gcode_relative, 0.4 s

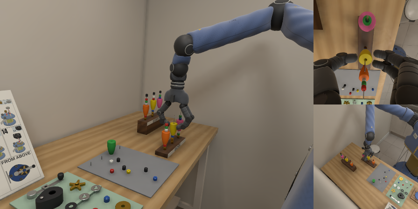R 719 -104 96, -1 0 -100, -88 -48 1, 38, tips 0 -32 159, 15 28 160, -15 28 160. Base. Camera 43 453 393, 81 -55 -22, -54 -84 7

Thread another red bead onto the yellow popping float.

G91 G1 X0.2 Y-0.1 Z33.4
M100 (thumb) 0.0 1.6 -0.5
